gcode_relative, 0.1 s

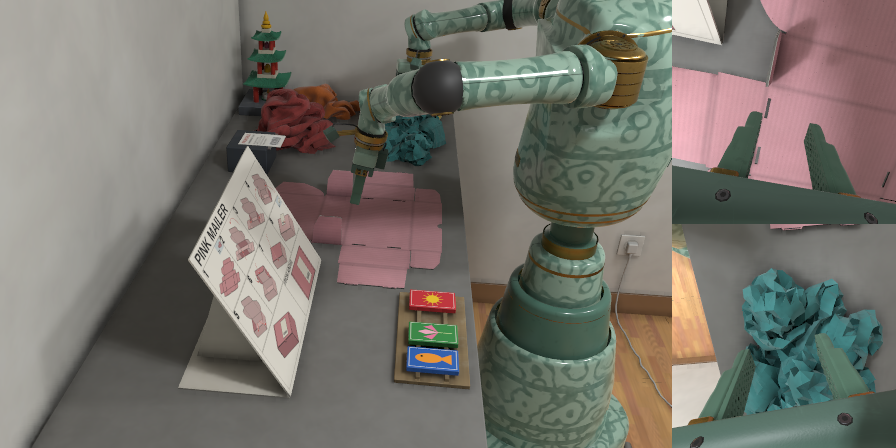R 384 -372 954, 0 6 -100, 99 15 1, 56. L 499 109 923, 18 0 -98, -1 -100 -1, 40. Base. Camera 395 1504 1659, 9 -86 -50, -99 -12 2

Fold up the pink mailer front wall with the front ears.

T1 G91 G1 X2.3 Y21.9 Z-4.4 A0.0 B0.0 C-1.0 S56.2
T2 G91 G1 X-1.7 Y-7.8 Z-5.3 A0.3 B1.5 C-0.1 S40.0
